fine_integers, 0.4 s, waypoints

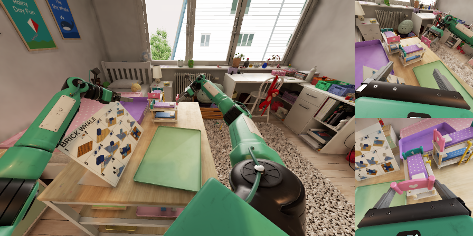R 683 -645 207, 54 56 -62, 64 -76 -12, 107. L 733 -276 319, 10 -88 -47, -99 -12 1, 110. Base. Head -45 34. Camera 108 -56 581, 59 -59 -55, -71 -71 0
68272,-64466,20708,-23898,-7963,-10742,10668,73294,-27593,31943,16683,-14768,9944,11000,0,0,0,-7851,5918

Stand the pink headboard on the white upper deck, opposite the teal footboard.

69913,-64999,19358,-23495,-9214,-12154,9713,73320,-27631,31898,16679,-14771,9944,11000,11,23,11,-7839,5923
